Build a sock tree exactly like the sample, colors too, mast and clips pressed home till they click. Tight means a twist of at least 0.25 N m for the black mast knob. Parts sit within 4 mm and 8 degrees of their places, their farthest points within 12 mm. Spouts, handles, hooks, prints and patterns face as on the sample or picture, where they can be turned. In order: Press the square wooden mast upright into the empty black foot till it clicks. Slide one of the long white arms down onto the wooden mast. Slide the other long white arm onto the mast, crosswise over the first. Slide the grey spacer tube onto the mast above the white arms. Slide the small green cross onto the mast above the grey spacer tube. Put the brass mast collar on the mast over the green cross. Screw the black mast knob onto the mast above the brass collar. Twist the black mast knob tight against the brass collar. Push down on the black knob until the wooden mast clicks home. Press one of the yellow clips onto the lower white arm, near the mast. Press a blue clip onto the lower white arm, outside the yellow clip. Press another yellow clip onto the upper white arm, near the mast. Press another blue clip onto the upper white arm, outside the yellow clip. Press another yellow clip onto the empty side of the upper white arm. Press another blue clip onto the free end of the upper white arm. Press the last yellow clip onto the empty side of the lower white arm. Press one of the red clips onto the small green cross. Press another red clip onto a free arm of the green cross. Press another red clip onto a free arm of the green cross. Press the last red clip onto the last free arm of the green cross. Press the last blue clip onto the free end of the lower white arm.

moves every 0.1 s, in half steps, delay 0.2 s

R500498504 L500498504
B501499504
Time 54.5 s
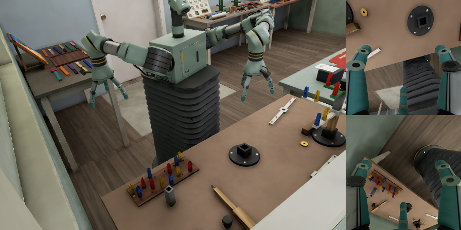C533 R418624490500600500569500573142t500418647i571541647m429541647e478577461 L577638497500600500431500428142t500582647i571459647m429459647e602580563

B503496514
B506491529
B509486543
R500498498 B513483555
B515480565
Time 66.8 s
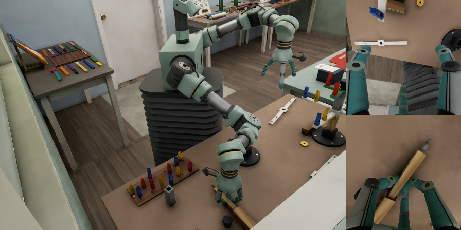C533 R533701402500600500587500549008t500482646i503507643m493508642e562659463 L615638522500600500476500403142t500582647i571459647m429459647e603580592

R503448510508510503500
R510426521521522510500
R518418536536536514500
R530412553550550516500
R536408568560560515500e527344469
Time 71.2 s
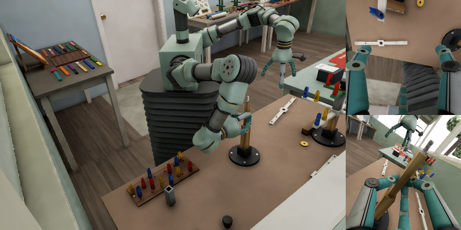C533 R563649462580504560560497420008t500482646i503507643m493508642e544582436 L615638522500600500476500403142t500582647i571459647m429459647e603580592

R498522504
R498536502
R498542502
R498542502
R498536502t500530481i474477471
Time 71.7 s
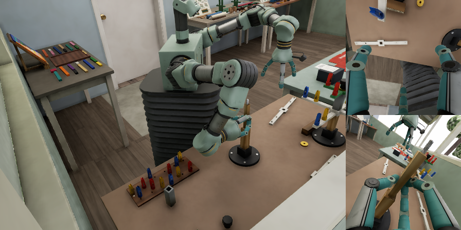C533 R563653462580504560560497420008t500482646i503507643m493508642e544586435 L615638522500600500476500403142t500582647i571459647m429459647e603580592

R498526502
R498516502498500500500
R496514498i472479471m525481476
Rt500531481
hold
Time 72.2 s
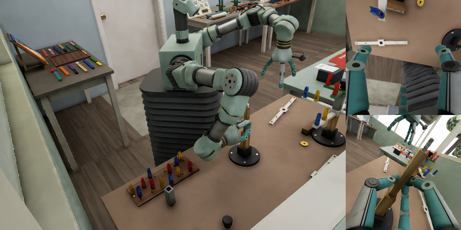C533 R563658463580503560560497420008t500482646i505507644m496508641e545593433 L615638522500600500476500403142t500582647i571459647m429459647e603580592

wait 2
R496500498
R496494498
R496488500
R496484500t500531480
R496484500m524482476
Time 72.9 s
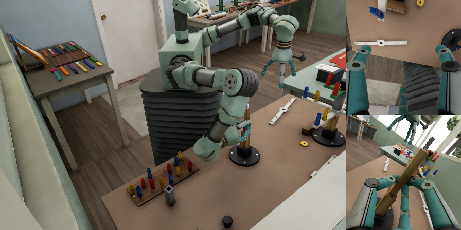C533 R563659463580504560560497420007t500481646i505507644m496507642e545593433 L615638522500600500476500403142t500582647i571459647m429459647e603580592

hold
hold
hold
hold
R498496502500500500500
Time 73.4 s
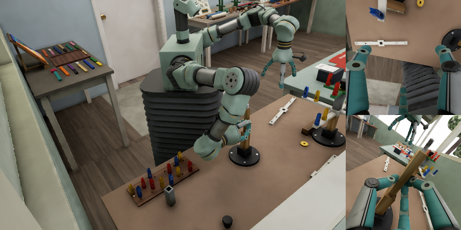C533 R563658462580505560560497420008t500481646i503507643m494507642e545592434 L615638522500600500476500403142t500582647i571459647m429459647e603580592

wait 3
R498496502500500500500
hold
Rm524482476
R498496502i474479471
Rm523482476
Ri475479471m522482476
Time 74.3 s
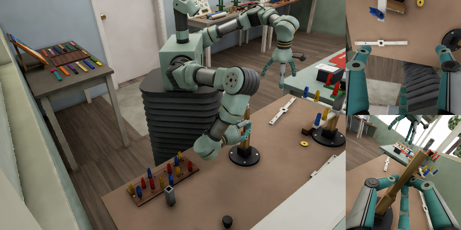C533 R563658463580505560560496420007t500481646i504507643m494507642e546592434 L615638522500600500476500403142t500582647i571459647m429459647e603580592

Ri476479471
Rm521482476
Ri477479472m520482477
Rt500518491i488487487m510489489
Rt500502500i504498500m496499500
Rt500498500i508500501m493500501
Rt500497500i509500501m492501501
Rt500497500i507501501m494502501
Rt500494500i511504502m492504502
Rt500491500i516507503m489505504
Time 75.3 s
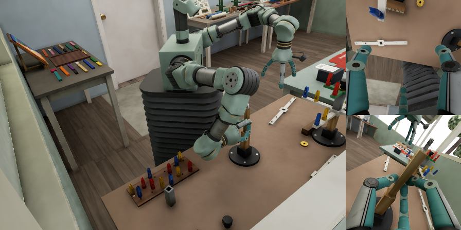C533 R563658462580505560560497420016t500478647i509508643m488508641e546592434 L615638522500600500476500403142t500582647i571459647m429459647e603580592

Rt500494500m490505504
Rt500498500i508503501m492503503
R498498502
hold
R498498502502500498500e487496491
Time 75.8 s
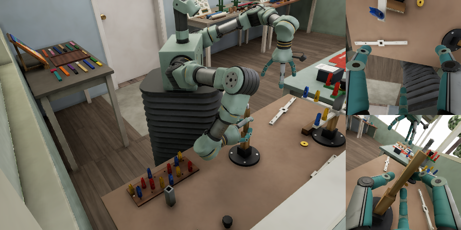C533 R563658463580505560560497420042t500470647i526515646m476514646e546592434 L615638522500600500476500403142t500582647i571459647m429459647e603580592

Ri499500500e472490485
Re457484479
R494496499m500501500e458482481
R481492488m501500500e456482481
R463486476
